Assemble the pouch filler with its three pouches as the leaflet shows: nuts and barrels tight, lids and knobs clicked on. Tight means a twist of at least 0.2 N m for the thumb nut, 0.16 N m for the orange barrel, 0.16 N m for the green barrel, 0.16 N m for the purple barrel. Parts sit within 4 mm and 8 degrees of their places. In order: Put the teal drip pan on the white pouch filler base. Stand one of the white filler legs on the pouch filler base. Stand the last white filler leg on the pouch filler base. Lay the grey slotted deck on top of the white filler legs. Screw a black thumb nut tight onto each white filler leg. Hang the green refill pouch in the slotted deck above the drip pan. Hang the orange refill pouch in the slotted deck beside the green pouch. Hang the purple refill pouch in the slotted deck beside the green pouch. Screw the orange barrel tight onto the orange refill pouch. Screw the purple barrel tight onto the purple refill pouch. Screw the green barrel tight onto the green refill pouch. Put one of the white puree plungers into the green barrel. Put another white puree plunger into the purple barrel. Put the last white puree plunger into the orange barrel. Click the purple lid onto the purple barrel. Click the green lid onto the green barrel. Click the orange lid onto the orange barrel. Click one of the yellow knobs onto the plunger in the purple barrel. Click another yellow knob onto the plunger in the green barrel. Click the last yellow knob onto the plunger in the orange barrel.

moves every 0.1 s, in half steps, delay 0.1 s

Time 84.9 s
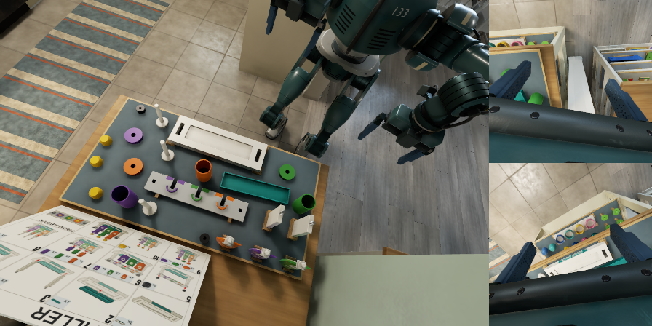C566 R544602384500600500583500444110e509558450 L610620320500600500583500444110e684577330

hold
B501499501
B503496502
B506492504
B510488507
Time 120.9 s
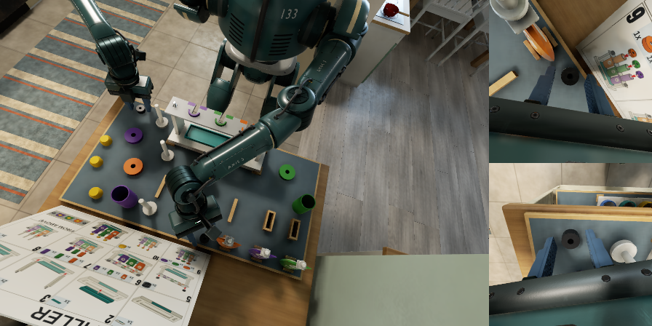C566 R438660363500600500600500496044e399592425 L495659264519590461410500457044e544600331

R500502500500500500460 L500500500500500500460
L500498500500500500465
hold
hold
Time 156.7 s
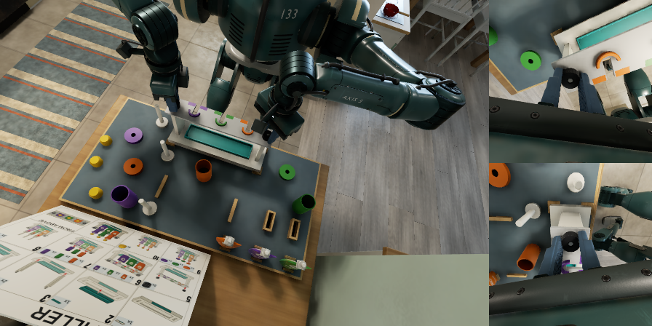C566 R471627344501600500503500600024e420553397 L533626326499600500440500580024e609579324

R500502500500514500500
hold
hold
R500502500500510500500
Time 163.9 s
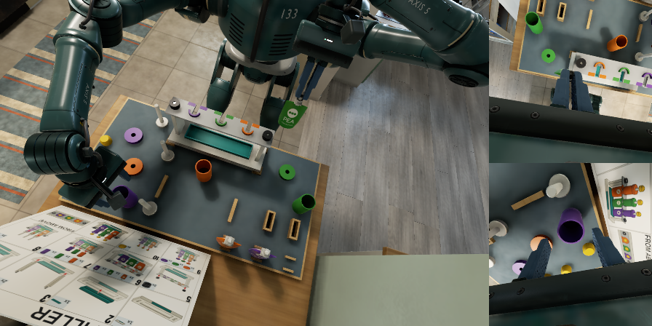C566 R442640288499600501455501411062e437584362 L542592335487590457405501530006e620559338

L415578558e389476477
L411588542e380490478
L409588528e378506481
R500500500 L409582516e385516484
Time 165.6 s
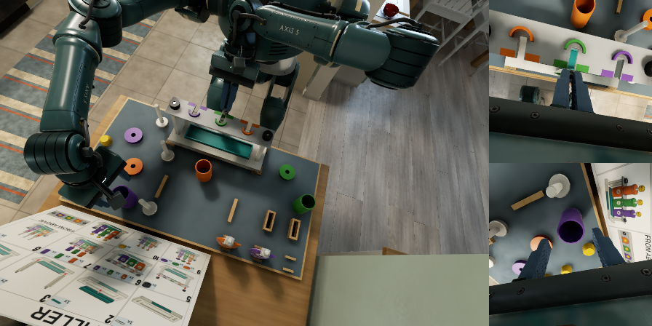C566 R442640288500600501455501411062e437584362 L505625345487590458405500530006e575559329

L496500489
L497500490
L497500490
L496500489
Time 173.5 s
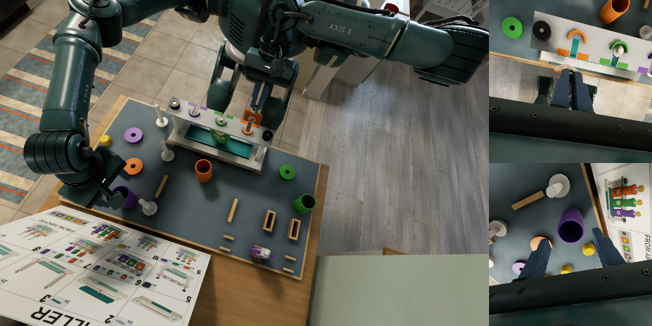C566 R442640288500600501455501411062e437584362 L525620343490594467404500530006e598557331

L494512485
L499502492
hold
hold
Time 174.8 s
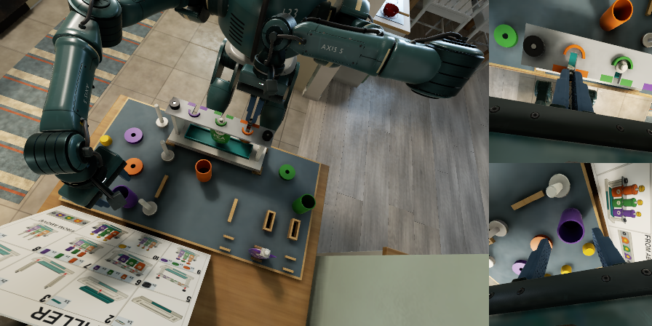C566 R442640288500600501455501411062e437584362 L522625337490594467404500530006e598561328

L497500490
L497500490
L496500489
L496500489
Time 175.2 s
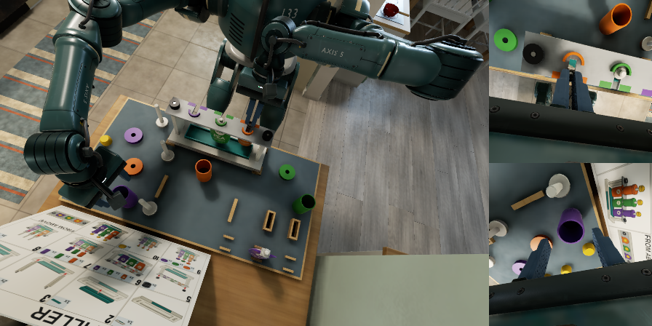C566 R442640288500600501455501411062e437584362 L522625335490594467405500530006e598562328

L496500489
L497500490
L497500490
L496500489
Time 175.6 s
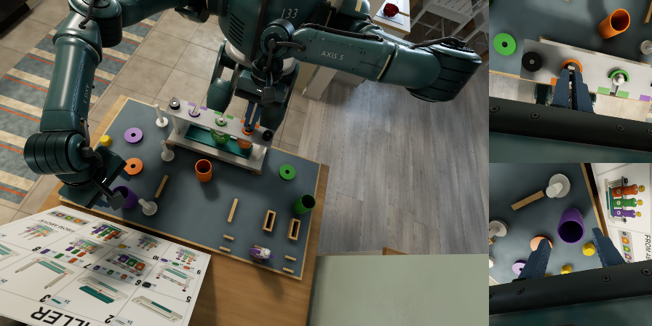C566 R442640288500600501455501411062e437584362 L521625332490594467405500530006e598562328

L496500489
L496500492
hold
hold
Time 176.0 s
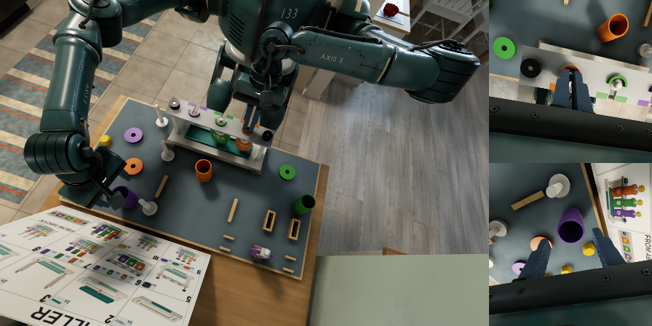C566 R442640288499600501455501411062e437584362 L520625330490594467404500530006e598563327

L501500498500500500514
hold
hold
hold
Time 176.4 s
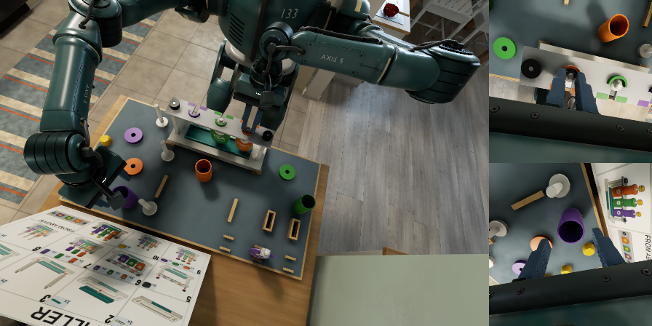C566 R442640288500600501455501411062e437584362 L520625330490594467404500530015e598563327

L500498500
L500490500
L499480494
L502472474
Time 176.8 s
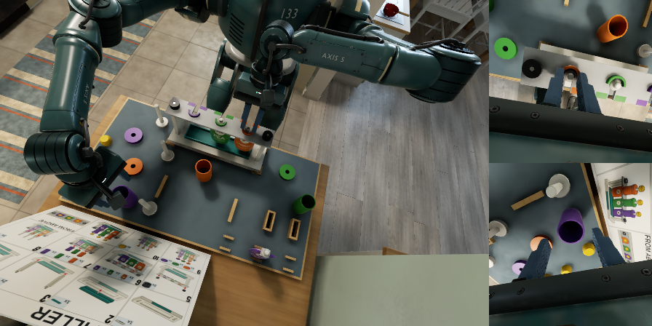C566 R442640288500600501455501411062e437584362 L521624330490594467405500530020e598563328

L508468451500498500510e521494509
L511474420e526504505
L514482394e525518497
L518494379e522526492
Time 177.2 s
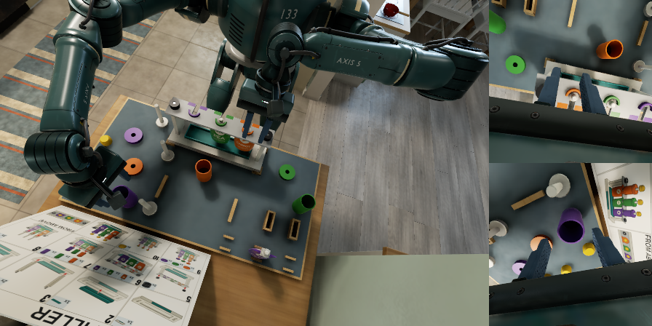C566 R442640288500600501455501411062e437584362 L522617316490594467404500529030e602562329

L519502375e512526491
L519512375e501528488
L519516375e493528487
L519524375e484528485
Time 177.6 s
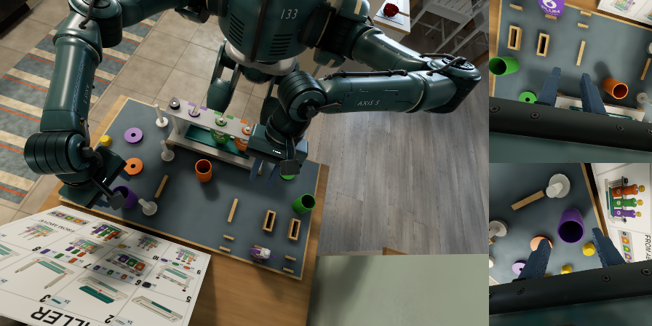C566 R442640288499600501455501411062e437584362 L527618289490594468404500529030e605568327

L516532378
L514534387
L513534401498500499500
L508526428
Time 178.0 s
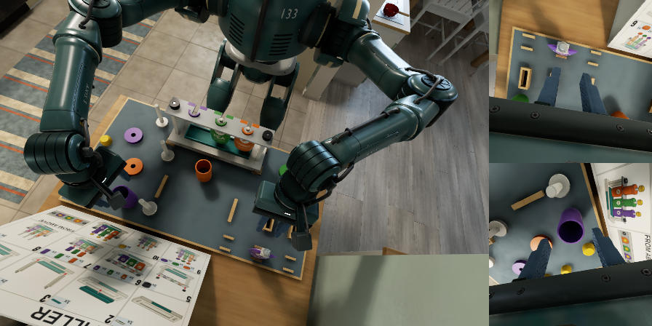C566 R442640288499600501455501411062e437584362 L531625263490594468404500529030e600576323

L503516454
L500508480
L499504494
hold
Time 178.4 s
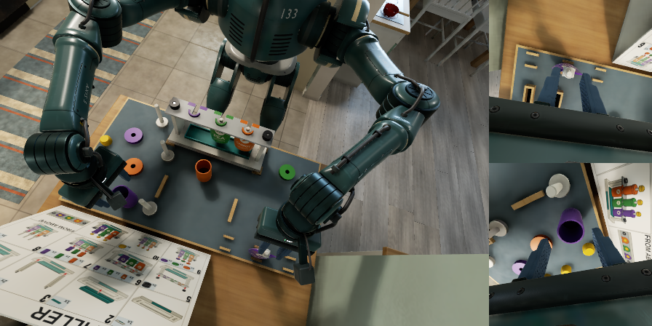C566 R442640288499600501455501411062e437584362 L532628254490594468404500529030e595580321

hold
L499510502
L500520500
L498526499
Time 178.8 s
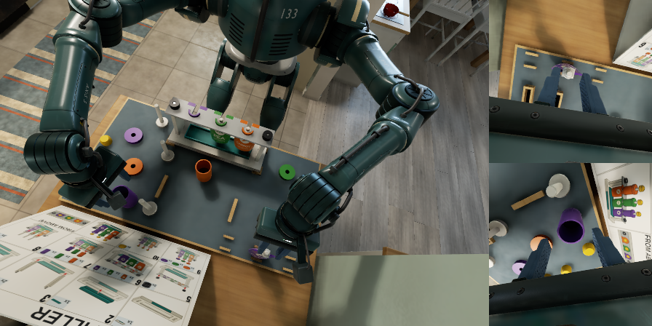C566 R442640288500600501455501411062e437584362 L532630254490594467404500529030e595580321

L500524500e503506500
L500518500e502500501
L500510500500500500470
hold
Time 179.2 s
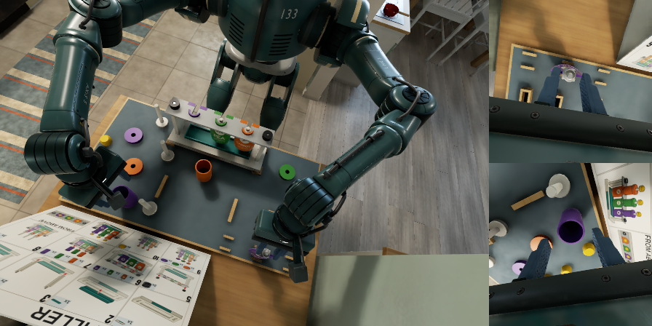C566 R442640288499600501455501411062e437584362 L532635254490594467404500529029e595582321

L500502500
hold
hold
hold
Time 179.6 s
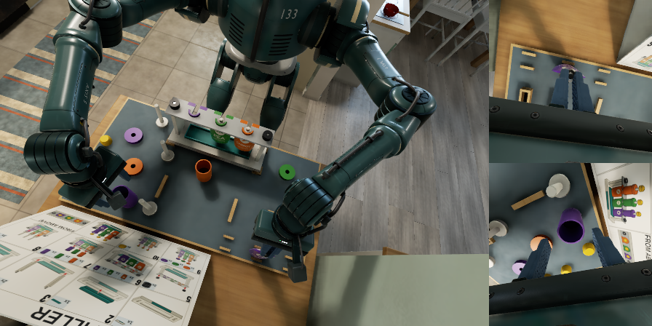C566 R442640288500600501455501411062e437584362 L532635254490594467404500529007e595582321

L500500500
L500492500
L499478502
L499460512
L498446526
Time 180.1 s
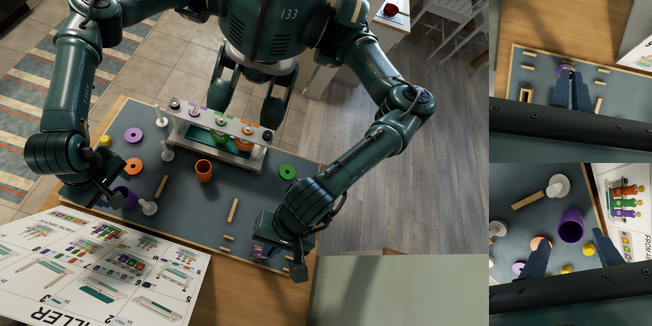C566 R442640288499600501455501411062e437584362 L532633254490594467404500529006e595581321

L494440551
L488436577
L485436597e528454519
L482440608e524452521
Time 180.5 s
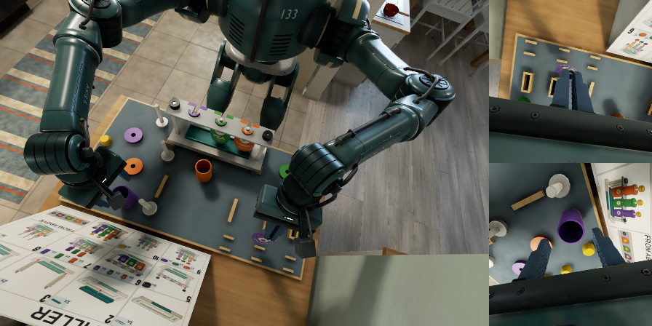C566 R442640288500600501455501411062e437584362 L530620265490594467404500529006e599574323

L480442611e517456521
L477442611e505460519
L472440610e494456521
L470440611e486454522
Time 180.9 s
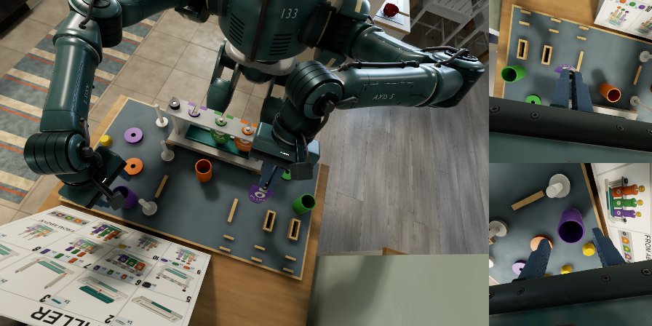C566 R442640288500600501455501411062e437584362 L526606289490594467404500529006e603564328

L467442611e477454523
L463446613502500501500e469454524
L457456614e459454524
L450470613e448456525
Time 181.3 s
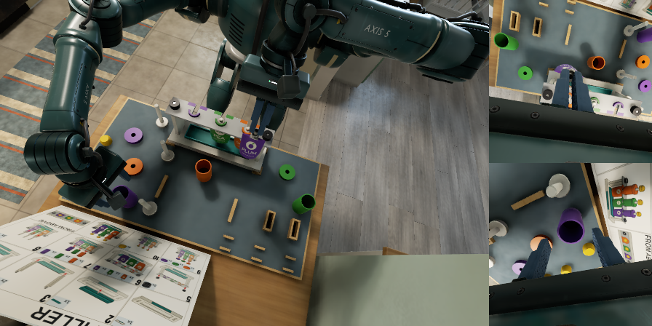C566 R442640288500600501455501411062e437584362 L518594314490594467404500529006e598554333

L443486613e435460525
L438498609e425466528
L433516600e419474529
L430534587e416484526
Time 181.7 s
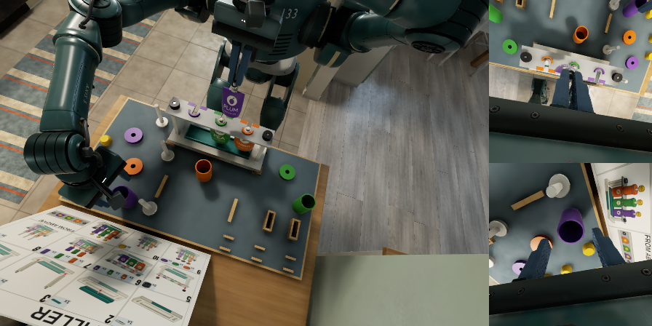C566 R442640288499600501455501411062e437584362 L506590338490594467404500529006e584545339

L440560567e425500515
L453584544e436516504
L466604524e448528492
L477610510e457532487
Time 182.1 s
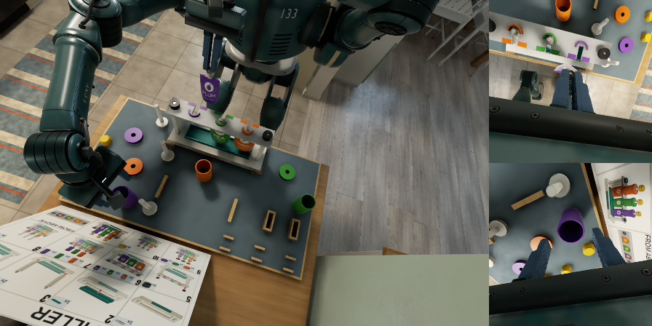C566 R442640288499600501455501411062e437584362 L493603354491594467404500529006e567544342

L484594495e468532485
L485568486e477528487
L488538483500502500500
L492514484
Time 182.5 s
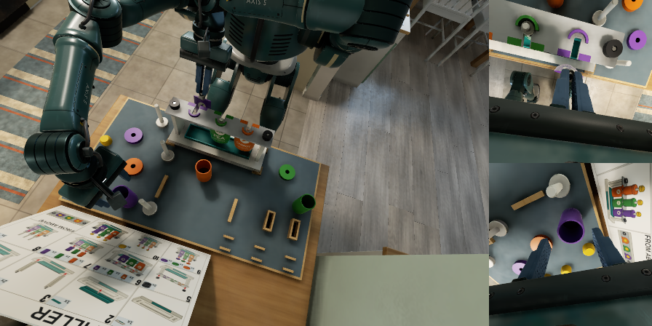C566 R442640288499600501455501411062e437584362 L489621354490594467404500529006e559551340

hold
hold
hold
hold
hold
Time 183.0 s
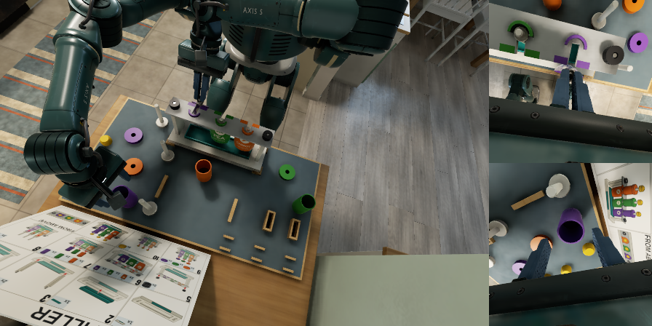C566 R442640288500600501455501411062e437584362 L487625351490594467404500529006e559552339

L499500494
L499500492
L497500490
L496500489
L496500489
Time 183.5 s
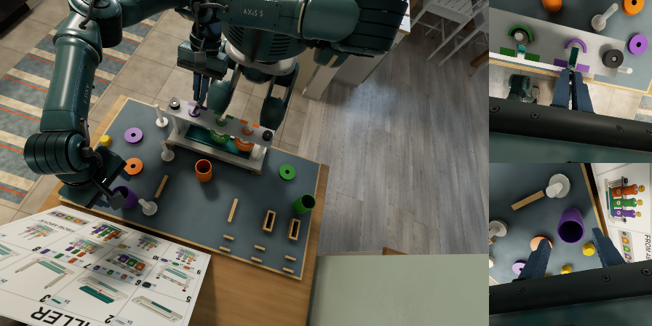C566 R442640288499600501455501411062e437584362 L487625350490594467404500529006e559553338

L499500489
L499500489
L496500489
L496500489
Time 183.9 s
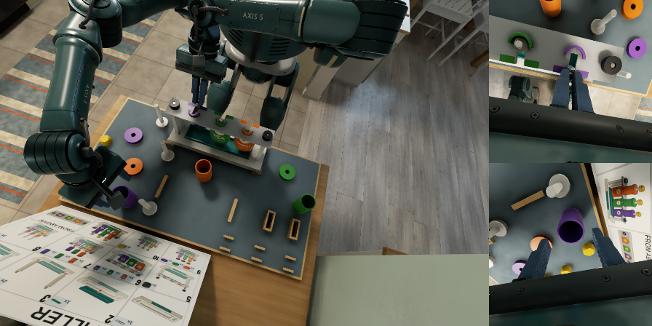C566 R442640288499600501455501411062e437584362 L487625347490594467404500530006e559554337

L496500489
L497500490
L497500490
L497500488
